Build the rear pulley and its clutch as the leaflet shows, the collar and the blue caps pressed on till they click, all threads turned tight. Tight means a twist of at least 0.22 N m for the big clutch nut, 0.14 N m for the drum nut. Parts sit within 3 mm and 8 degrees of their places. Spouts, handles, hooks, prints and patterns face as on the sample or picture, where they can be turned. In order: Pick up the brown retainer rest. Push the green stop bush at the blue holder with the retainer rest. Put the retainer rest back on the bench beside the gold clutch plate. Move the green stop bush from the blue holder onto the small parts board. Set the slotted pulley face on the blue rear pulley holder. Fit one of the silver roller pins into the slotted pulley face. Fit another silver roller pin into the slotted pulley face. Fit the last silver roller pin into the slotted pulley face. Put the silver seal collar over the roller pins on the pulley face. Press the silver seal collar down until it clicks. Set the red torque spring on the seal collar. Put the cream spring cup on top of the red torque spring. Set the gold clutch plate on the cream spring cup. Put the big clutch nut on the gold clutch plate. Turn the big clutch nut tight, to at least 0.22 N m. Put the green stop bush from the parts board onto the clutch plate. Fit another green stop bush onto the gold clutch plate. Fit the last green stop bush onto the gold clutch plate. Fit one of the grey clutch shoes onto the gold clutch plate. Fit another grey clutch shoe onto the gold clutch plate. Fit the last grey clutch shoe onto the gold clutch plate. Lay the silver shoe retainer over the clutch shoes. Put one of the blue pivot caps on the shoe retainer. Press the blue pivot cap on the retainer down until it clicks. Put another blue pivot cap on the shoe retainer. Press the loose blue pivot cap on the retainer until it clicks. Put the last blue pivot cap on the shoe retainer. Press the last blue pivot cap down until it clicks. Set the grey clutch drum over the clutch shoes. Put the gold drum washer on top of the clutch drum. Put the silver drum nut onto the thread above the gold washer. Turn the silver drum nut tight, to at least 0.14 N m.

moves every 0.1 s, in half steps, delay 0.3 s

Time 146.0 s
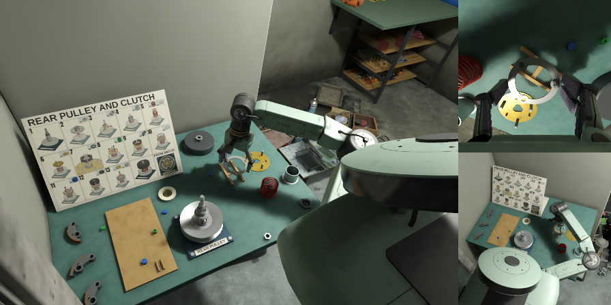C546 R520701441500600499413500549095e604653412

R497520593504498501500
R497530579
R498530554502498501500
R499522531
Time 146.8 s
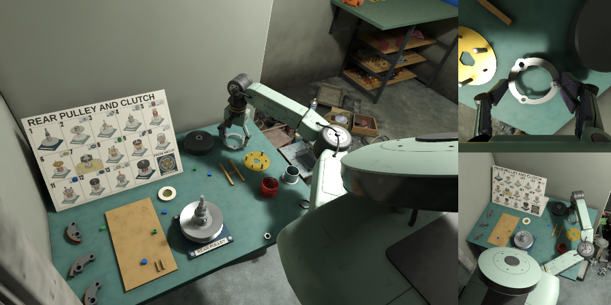C546 R520708475500600499412500547095e589657418

hold
hold
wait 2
R500506500
R500512500
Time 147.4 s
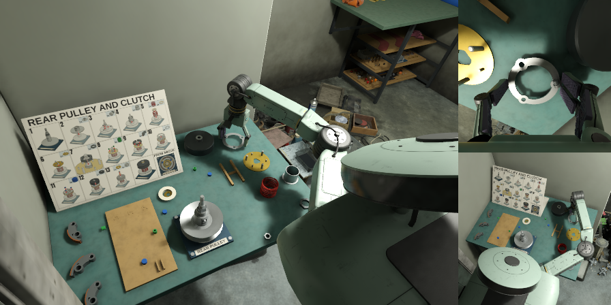C546 R520708475500600500412500547095e590657418

R500516500
R501516498501500498500
R501510498
R500504500
hold
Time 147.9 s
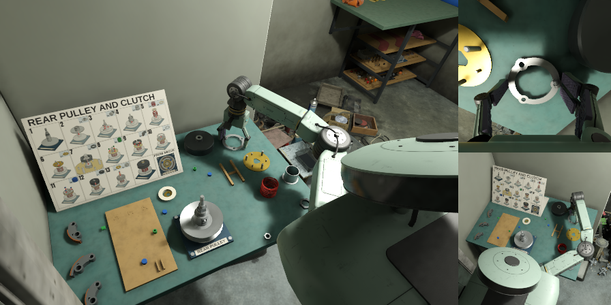C546 R520711475500600500412500547095e590658418

hold
R500502500500500500509
hold
hold
hold
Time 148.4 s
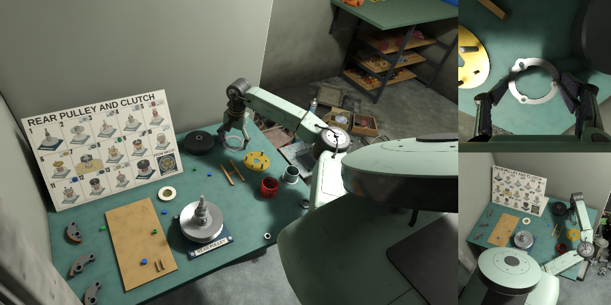C546 R520711475500600501412500547095e590658418

hold
hold
hold
hold
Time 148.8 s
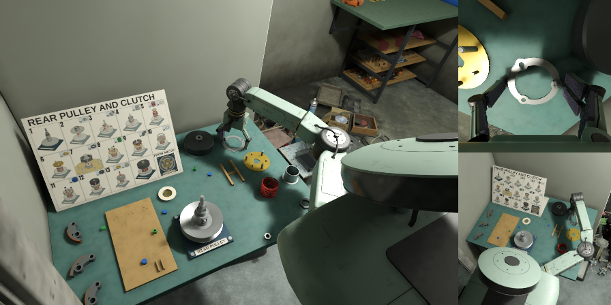C546 R520712475500600501412500547104e590659418

R499488496500504500500
R499474489498510499460
R498460472498528501460
R494454452499548504460
R492458431499568504460
R492472416498582506460
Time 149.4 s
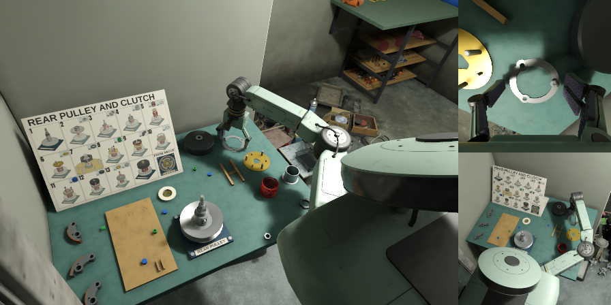C546 R519708473501600500415501553103e591656418

R492482410500590506460
R493486408500590506460
R491486407500592506460
R491486407500592506464
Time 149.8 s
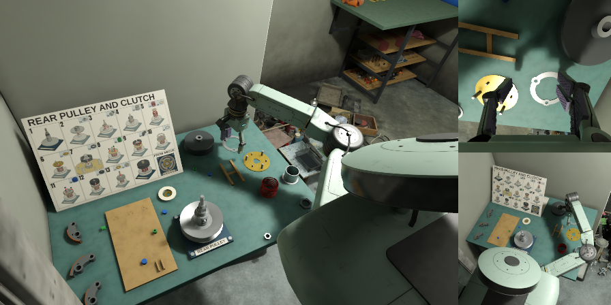C546 R518700457496600501454497589072e600650413

R491488405500594506500
R491488407503592505500
R492488410503592503500e500466485
R493488408503592503500e490482497
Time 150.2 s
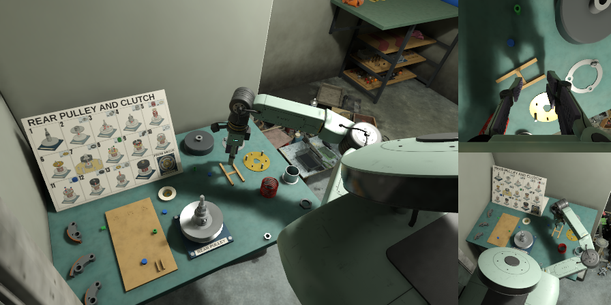C546 R516697436494600506523495597036e607642407

R492488412503590503500e481496509
R492488418504584501500e468508522
R494492438504564499500e468500517
R497494463502540499500e477486506
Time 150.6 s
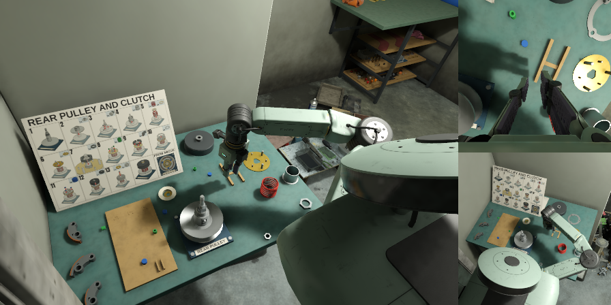C546 R514694416498599513579494561023e605636406

R497496482498518499500
R498498493498506499500
hold
hold
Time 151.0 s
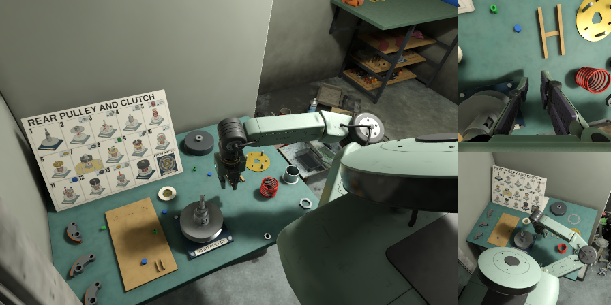C546 R513693405504599516597492523023e600635408

hold
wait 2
R500494500500500500540
R500482500500500500540
R500468500500500500540
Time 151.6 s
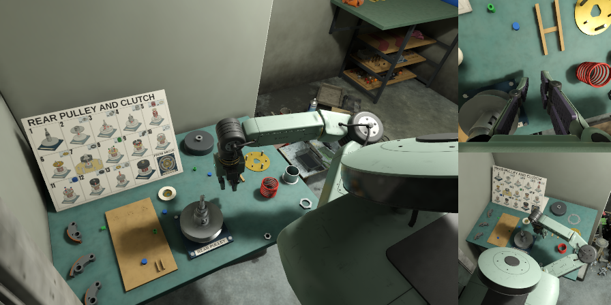C546 R513693404504599515597492522023e600635408

R500456500500500500540
R500452500500500500540
R500454500500500500535
R500466500
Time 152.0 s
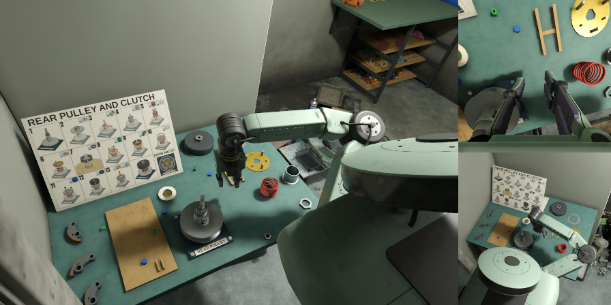C546 R513686404504599515597492522046e600632407

R500478500
R500488500
hold
hold
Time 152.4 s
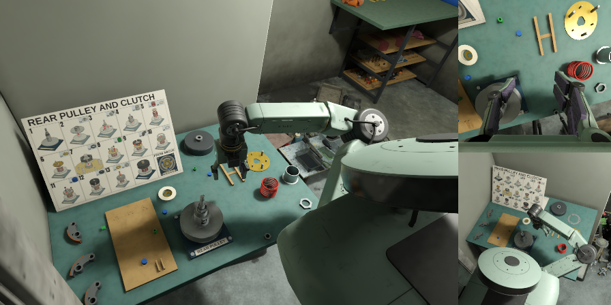C546 R513678404504599515597493522080e600629405

hold
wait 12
R500504515500498500500
R498510533498496501460
R497516558498496501460
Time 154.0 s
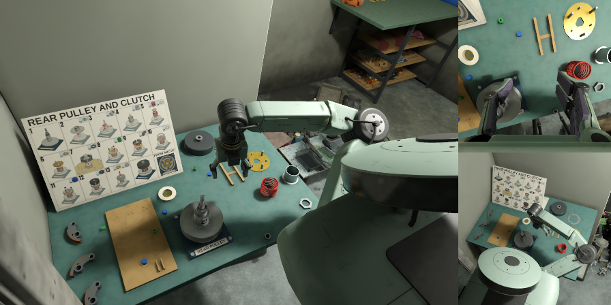C546 R513678404504599515597492522081e600629405

R496520576496494501460
R496524589496492501460
R495528597495490503460
R494528601495490503500
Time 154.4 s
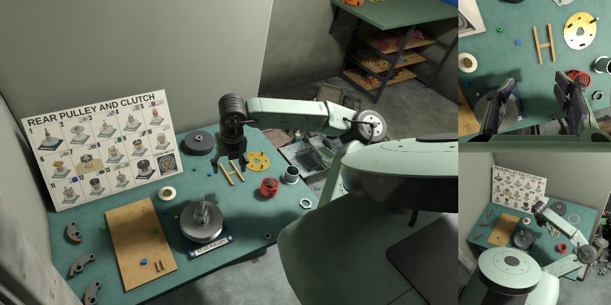C546 R513681416503599513596494526066e600633407

R495526599496492501500e483538522
R495526599498492501500
R495528599498492501500
R497526599496492501500
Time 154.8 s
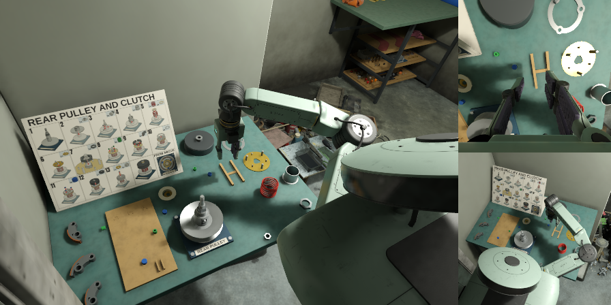C546 R511687438501600508594496532031e597642412

R495526597496490501500
R497528599498490501500
R495528597498492501500
R496530589498492501500
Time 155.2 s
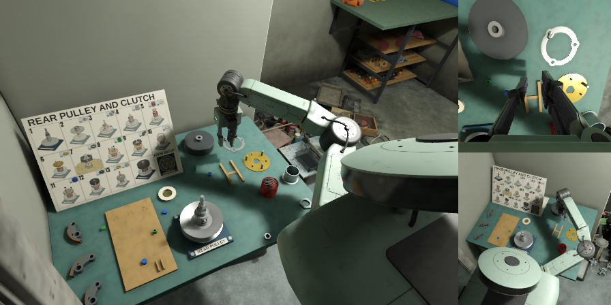C546 R511693459500600503592498539027e589648416

R496532576498494499500
R497524549500496500500
R498518527
R498510512
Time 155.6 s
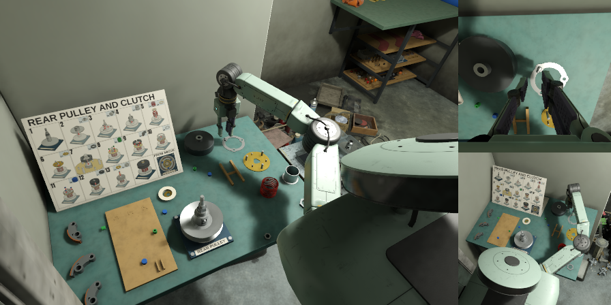C546 R510699478500600500590500544027e578652420

hold
hold
hold
hold
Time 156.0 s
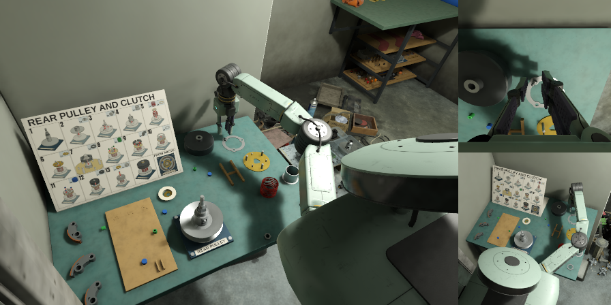C546 R509702482500600500589500545027e575654421

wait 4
R501506498
R501514498500504500500
R502522499498506499500
R502526499498506499500
R501524498
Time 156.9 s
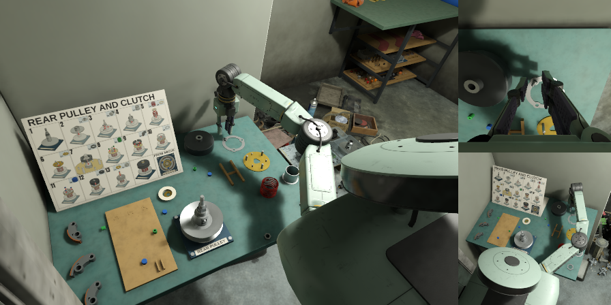C546 R510703482500600501590500544027e576654421

R501516498500504500500
R500508500
hold
hold
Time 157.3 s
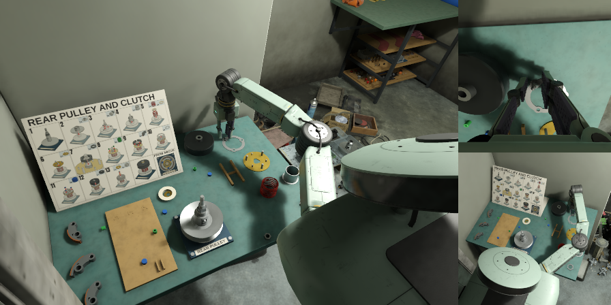C546 R510708481500600500591500541027e576657421

hold
R500500500500500500485
hold
hold
hold
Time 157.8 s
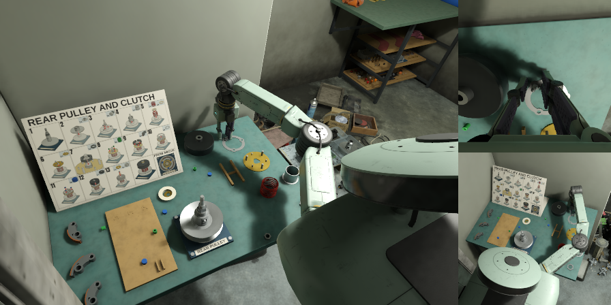C546 R510709481500600500592500540026e576657421

hold
hold
hold
hold
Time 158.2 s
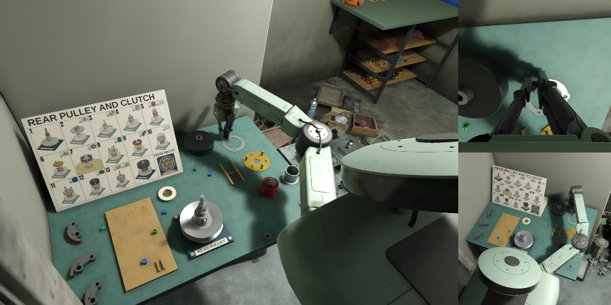C546 R510709481500600500592500540011e576657421

R500500500500500500503
hold
hold
R500500500500500500495
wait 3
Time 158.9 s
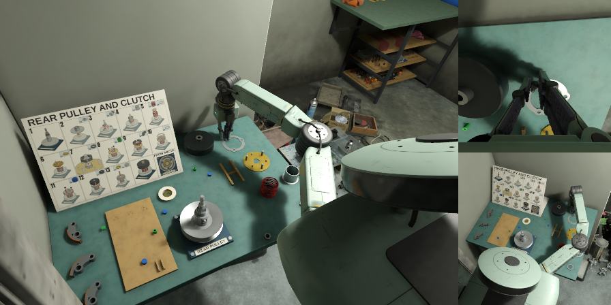C546 R510709481500600500592500540014e576657421

R500500500500500500497
hold
hold
R500496500
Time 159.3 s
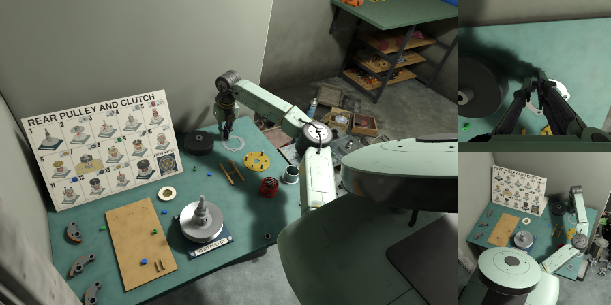C546 R510709481500600500592500540010e576657421

R500490500
R500484500
R500480500
R500480500
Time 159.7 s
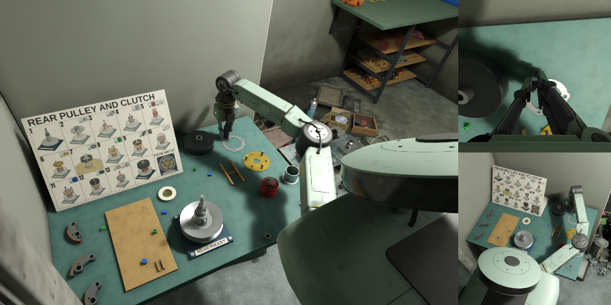C546 R510707481500600500592500540010e576656421

R500484500
R500492500
R500496500
hold
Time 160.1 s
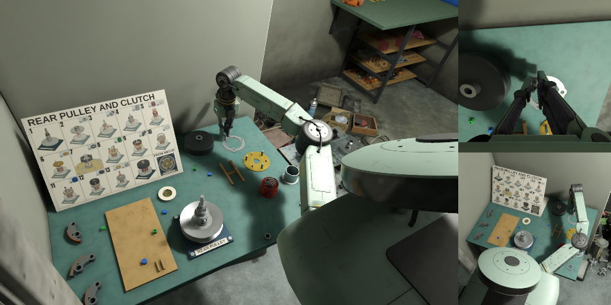C546 R510703482500600500592500540010e576654421

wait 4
R502500501
hold
hold
hold
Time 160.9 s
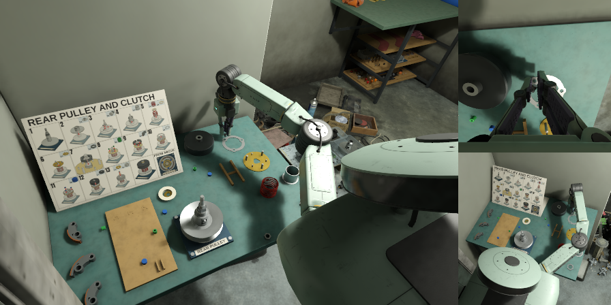C546 R510703482500600500592500540010e576654421

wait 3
R499494496
R499488489
R497480470500502500500
R494478446500504500500
R491478422500506500500
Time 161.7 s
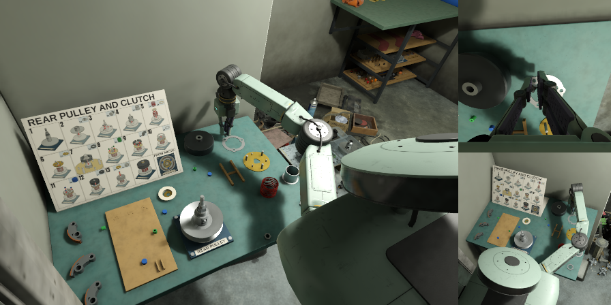C546 R510702481500600500592500540010e576653421

R488482404500506500500
R487484398500506500500
R488484396498508501500
R487484398498508501500e526494491
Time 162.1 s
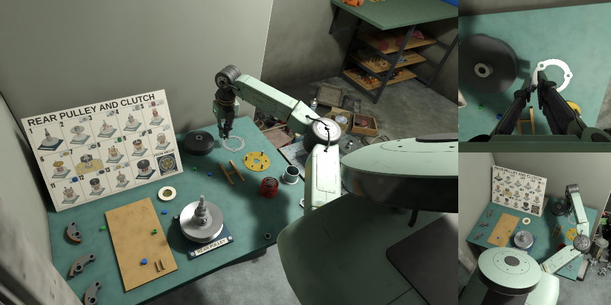C546 R509698467500600500593500537010e585650418

R485484397498508499500
R487484398498508499500
R488484396498508499500
R487484398498508499500
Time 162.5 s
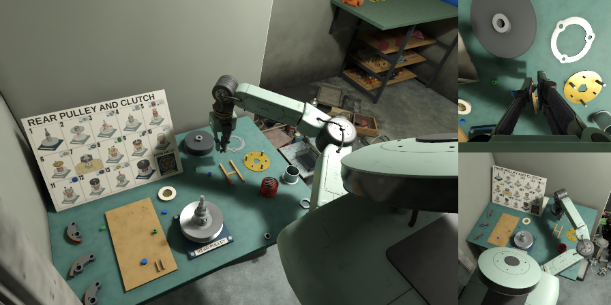C546 R506694445500600501595500532010e591647416

R487484400498506499500
R487484398498506501500
R486484395498508501500
R485484399498508499500
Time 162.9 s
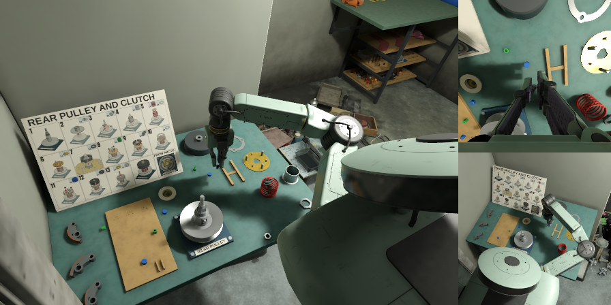C546 R503691422500600501596499526010e592642414

R487486400498506499500
R490496415498506499500e477484501
R491508434
R492520458498502501500
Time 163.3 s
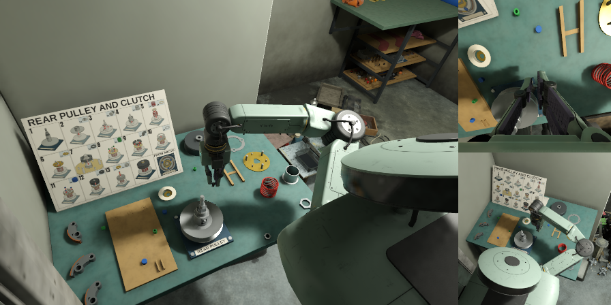C546 R500687400500600502598500521010e589635413

R494526479498502501500
R497520491
R497510497
hold
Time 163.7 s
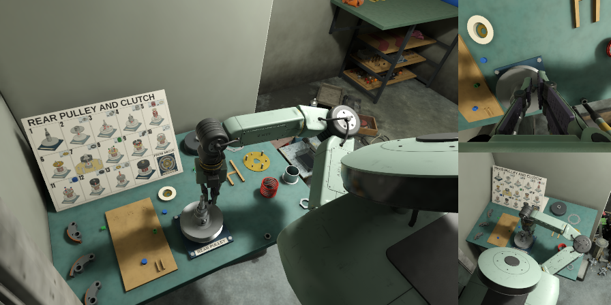C546 R499690387500600501598500518010e585635413

hold
hold
hold
hold
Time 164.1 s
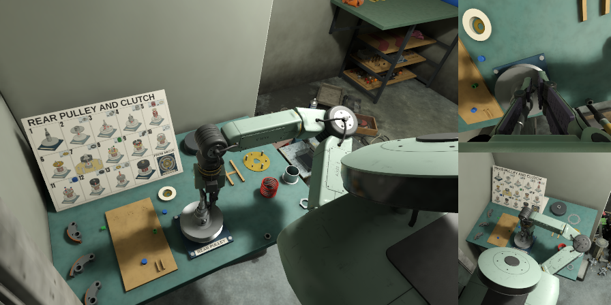C546 R498692387500600500598500518010e584635414

hold
R499500498
R497500495
R495498494e493506504
R494498492e483518509
R492498491e482520511
R492500491e483516509
R495500494e488510505
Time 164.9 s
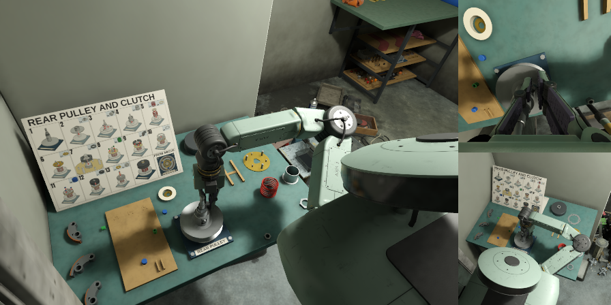C546 R497692386500600500598500518010e583637415

R497500495
R499500498499500498500
hold
R499500498500500500500
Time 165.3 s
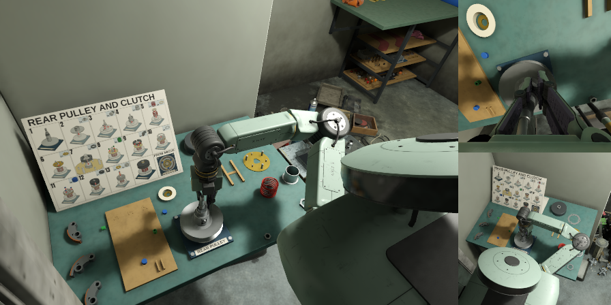C546 R496692384500600501598500518010e580639416

hold
hold
R499500498500500500495
hold
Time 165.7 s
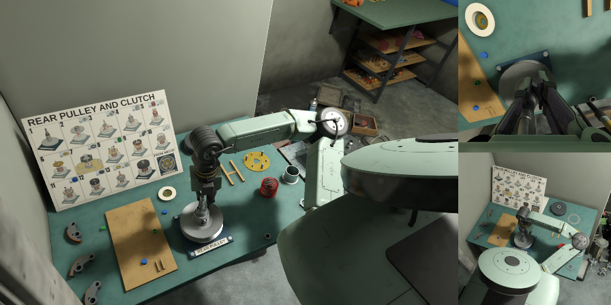C546 R496692384501600501598499518010e580639416

R499500498498500501500
hold
hold
hold
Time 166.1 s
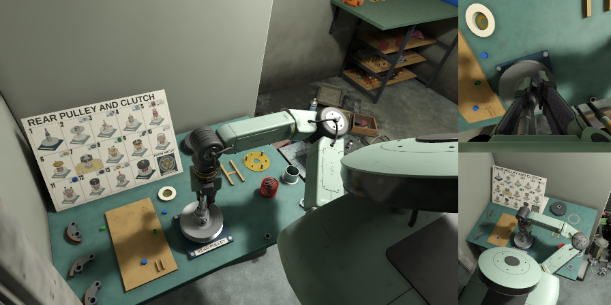C546 R496692384501600501598499518010e580639416

R501500496
hold
R501500496
R502498494
hold
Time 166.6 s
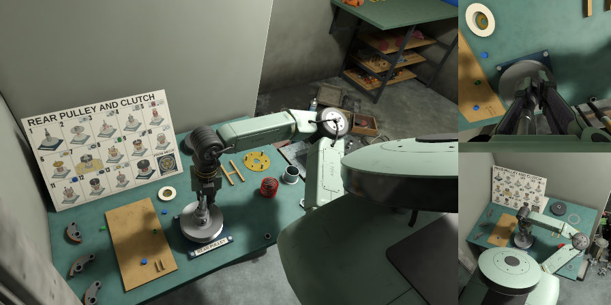C546 R496692384500600501598499518010e580639416

R504498493
hold
R504500493
hold
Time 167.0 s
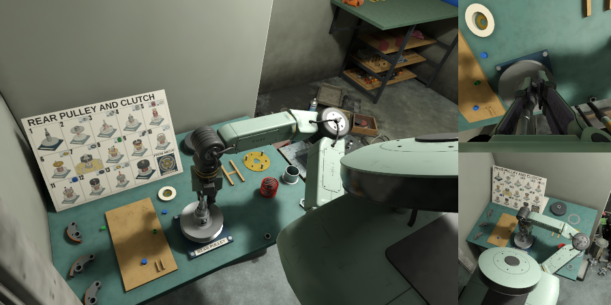C546 R497692384500600501598500518010e581639416

hold
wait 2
R505500491
hold
R505500491
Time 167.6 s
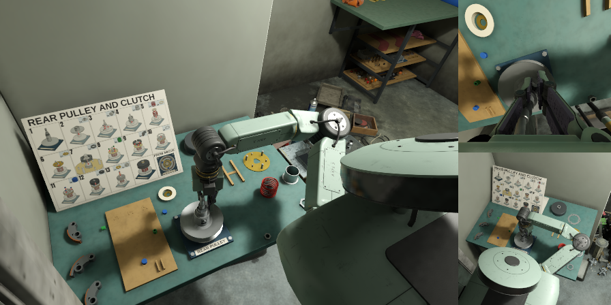C546 R497692384500600501598500517010e581639416

R505500489
hold
R505500489
hold
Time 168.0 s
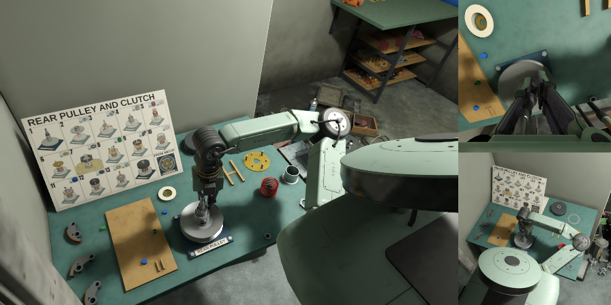C546 R497692384500600501599500517010e581639416

R505502489
hold
hold
hold
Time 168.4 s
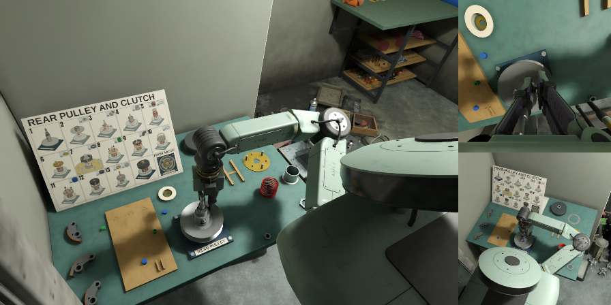C546 R497692384499600501599500517010e582639416

hold
hold
R506502487
hold
R509502486
